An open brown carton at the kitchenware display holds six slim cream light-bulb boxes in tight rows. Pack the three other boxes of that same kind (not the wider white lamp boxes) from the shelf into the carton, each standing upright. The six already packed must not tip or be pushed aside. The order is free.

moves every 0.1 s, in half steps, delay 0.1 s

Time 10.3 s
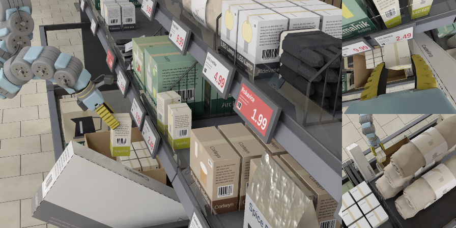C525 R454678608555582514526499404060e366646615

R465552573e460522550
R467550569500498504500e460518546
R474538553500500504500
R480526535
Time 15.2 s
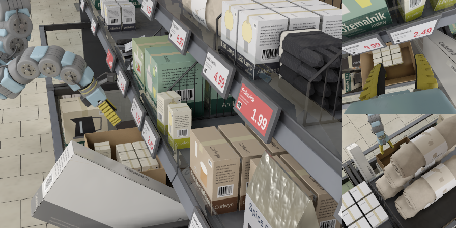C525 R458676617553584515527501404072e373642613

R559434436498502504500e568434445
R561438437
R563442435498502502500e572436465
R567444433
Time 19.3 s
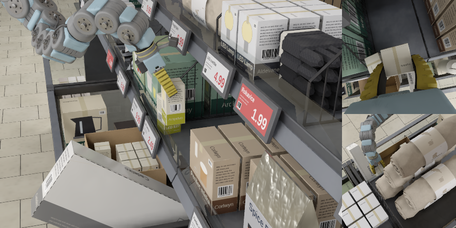C525 R499640589546588510525498403059e423609604

R394514505504498494500e369520468
R399530520
R411558528504494502500
R428566547
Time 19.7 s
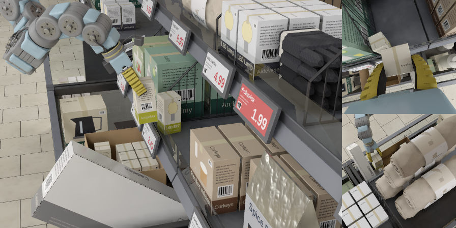C525 R474645592550586512526499403059e391616598

R441570560502498502500
R455574564e449556532
R459574566502500504500e456560538
R459574566500500504500e456546540
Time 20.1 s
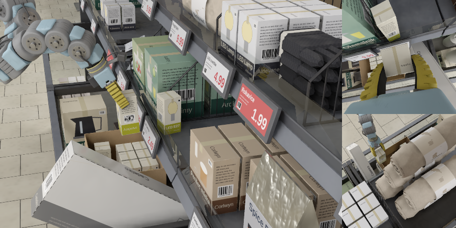C525 R462660605549586513526499403059e377627605

R459576566500500504500e454542544
R461576566500498504500e460552548
R461574564e464558552
R461572564502500504500
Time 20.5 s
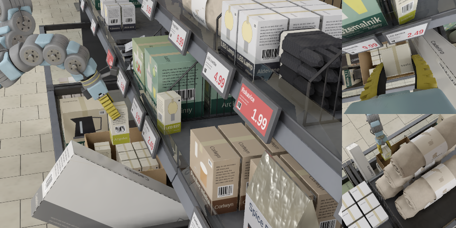C525 R455675618547588512526499404059e370635612

R463568560500500504500
R470558553500500504500e470534545
R476542537e480538539
R485524519e491528526
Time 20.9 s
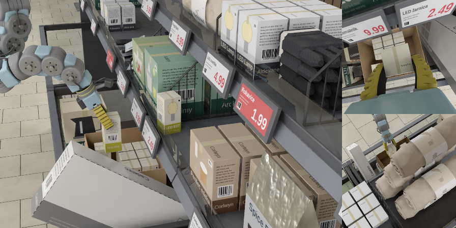C525 R447690631544589512526500404059e362644623

Re497512512
R500500502
hold
hold
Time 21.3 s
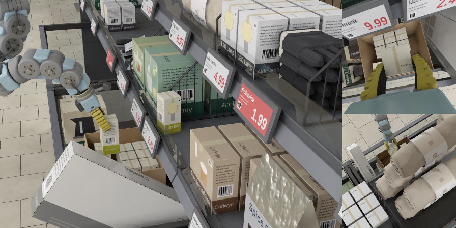C525 R445693634544589512526500404059e361648627

R496516508
R491536518
R489554532
R488566536
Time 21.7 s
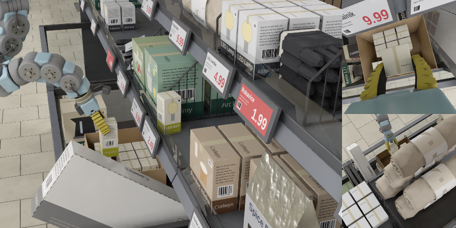C525 R444699637543589512526500404059e359649629

R488578536
R493586530
R497586516
R498584504
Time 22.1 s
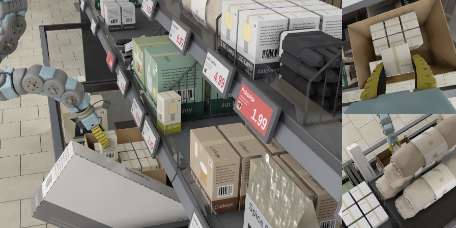C525 R442720644543589513526501404059e356658636

R502570500
R500556502
R500546500
R500540500498500500500
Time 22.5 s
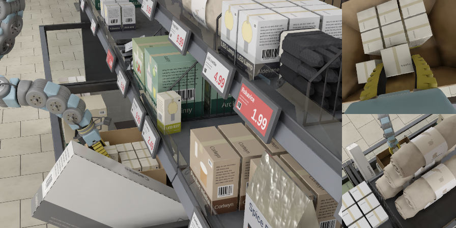C525 R442732644544589512526501404059e357664637

R500534502
R500530498500500500511
R500516498
hold
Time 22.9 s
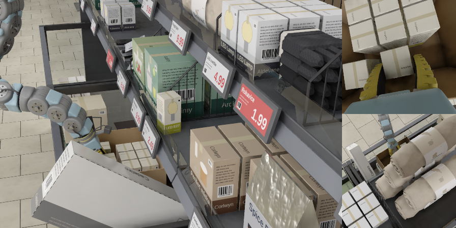C525 R442740644544589512527500404072e358668639

hold
hold
R502500500
hold
hold
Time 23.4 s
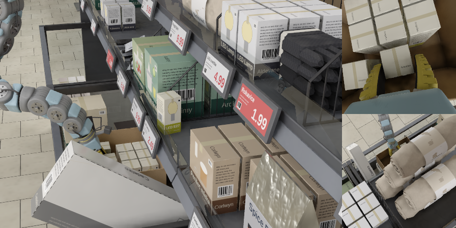C525 R442740644544589512527500404072e358668639

hold
R500478500
R500452500
R500428498
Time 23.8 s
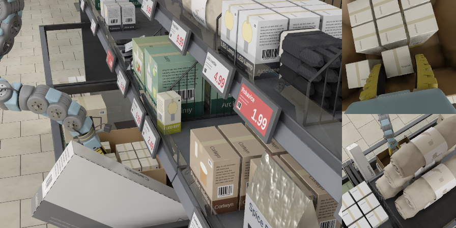C525 R442734644544589512527500404072e357665638

R500414496e493450482
R504406492
R511406484500498500500
R521410471502496498500e519476479
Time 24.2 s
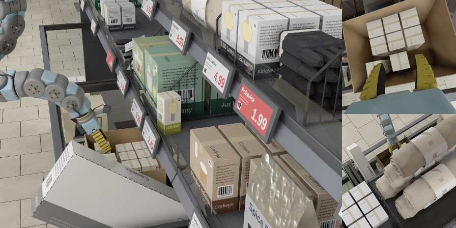C525 R442717643544589512527500404072e357657635

R532412459502494498500
R536414453502494498500
R538414452502494496500
R538414452502494496500
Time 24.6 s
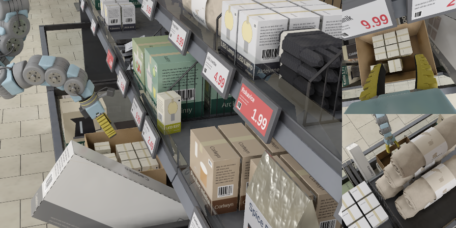C525 R450694633546588515531500405072e365650626

R538416452502494498503e548462446
R542416452502496498500e547442436
R542418452500496498500e547434438
R546418454500494498500e546432446
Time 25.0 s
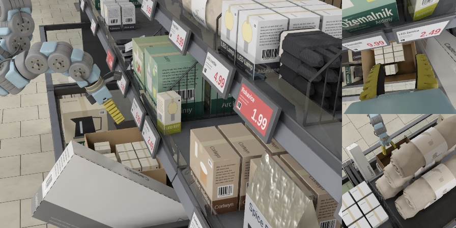C525 R459676622547587517535500406076e375638613

R554420458502494496500e558440452
R560424457502494496500
R564428463500494498500
R564434465498496498500
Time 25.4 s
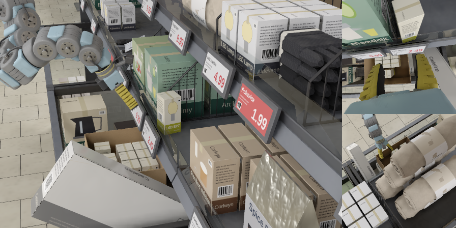C525 R472658613547586521539501408076e390627604

R563442469498496498500
R549460476500496498500
R537470486
R516488493e508472502
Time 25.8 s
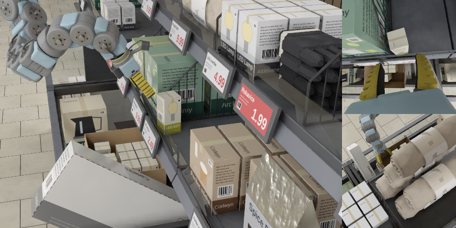C525 R483649607548585523542501409076e401621602

hold
hold
hold
R512514505498500504500
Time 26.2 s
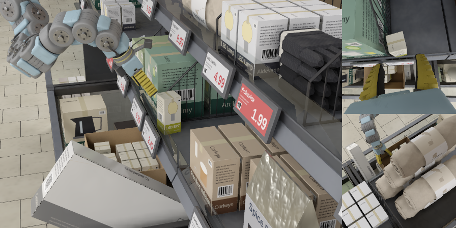C525 R484648607548585522542500409076e403618602

R526526509496500508497
R537532516496498510500
R539536516496498510500
R537534516496500506500
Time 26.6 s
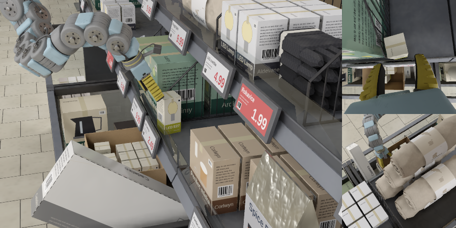C525 R491655610542588521543501410073e413620607

R530530511
R526526509
R522522509
R512514507
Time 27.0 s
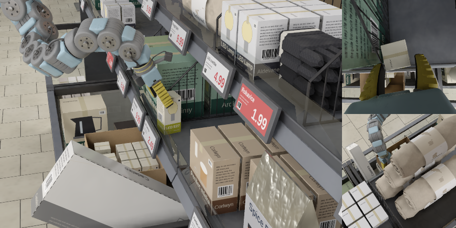C525 R497661612541589520543500410073e419623611

R502504502
hold
hold
R500500500500500502483
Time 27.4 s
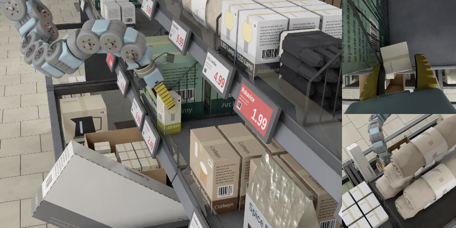C525 R498661613541589520543500410073e419623612

hold
hold
hold
hold
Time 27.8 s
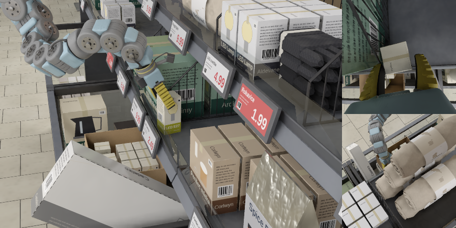C525 R498661613541589520543500410073e419623612

hold
hold
hold
R500500500500500500496
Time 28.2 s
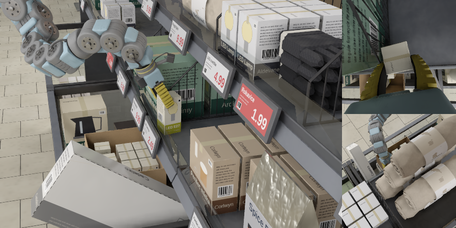C525 R498661613541589520543500410058e419623612

hold
R500496500
R500478500
R502454500
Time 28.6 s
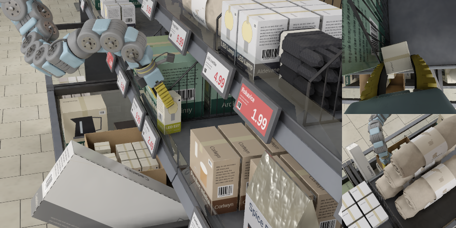C525 R498661613541589520543500410058e419623612

R504428500
R500414498500500498500
R474426495500504498500
R440450489502510496500
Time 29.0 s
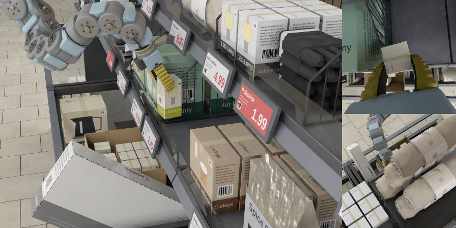C525 R496643613542589518541499409058e419612608

R415476482504514494500
R401500482506514492500e371502462
R396524488506514494500
R400542494504512496500
